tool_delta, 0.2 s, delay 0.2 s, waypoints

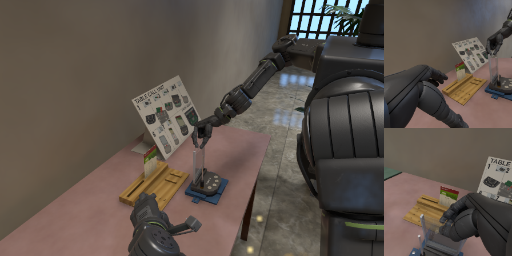R 27 445 710, -23 85 -47, -89 1 45, 3, tips 12 30 104, 20 45 105, 5 46 105, -9 36 47, -18 35 43. L -69 448 409, 22 78 58, 59 36 -72, 81, tips 13 10 103, 18 -89 104, 3 -89 105, -11 -90 102, -24 -88 86. Base. Camera 630, 0 47 88, 100 0 0

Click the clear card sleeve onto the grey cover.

R496500502500504500497t503517494i498494497m499493497r500500500l501499500 L500500500499500500500 B500500500
